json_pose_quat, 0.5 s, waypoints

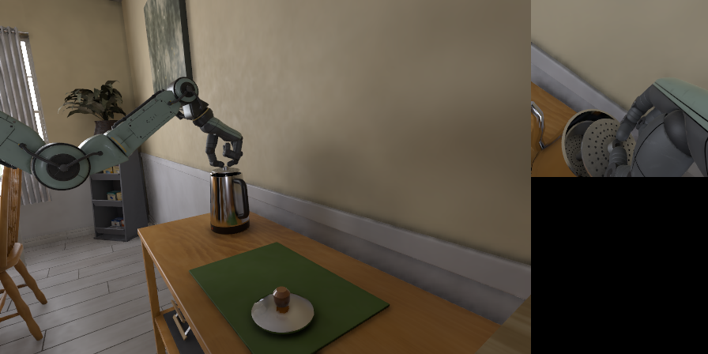R 770 226 209, 0 1 -100, 98 18 0, 3, tips 22 40 129, 25 70 132, 8 54 76, -14 51 68. Camera 559 -649 337, 36 92 -18, 93 -37 -5
{"arm": {"position": [0.770, 0.226, 0.209], "rotation": [0.003, -0.639, -0.769, -0.003], "gripper": 0.003, "thumb": [0.022, 0.040, 0.129], "index": [0.025, 0.070, 0.132], "middle": [0.008, 0.054, 0.076], "ring": [-0.014, 0.051, 0.068]}}

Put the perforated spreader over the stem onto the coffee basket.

{"arm": {"position": [0.772, 0.245, 0.205], "rotation": [0.002, -0.637, -0.771, -0.007], "gripper": 0.000, "thumb": [0.022, 0.048, 0.126], "index": [0.025, 0.062, 0.128]}}
